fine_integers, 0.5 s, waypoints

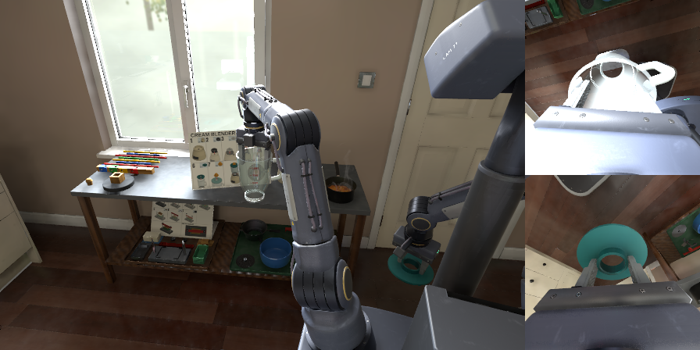R 342 -34 149, 23 -12 -97, 46 89 0, 55. L 414 498 367, 0 0 -100, -9 -100 0, 80. Base. Camera -425 173 811, 83 29 -48, 33 -94 0
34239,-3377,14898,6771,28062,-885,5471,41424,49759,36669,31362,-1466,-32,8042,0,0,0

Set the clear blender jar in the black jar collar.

34210,-3386,14928,6768,28056,-897,4473,41387,49740,36790,31343,-1467,-20,8376,1439,-1537,28
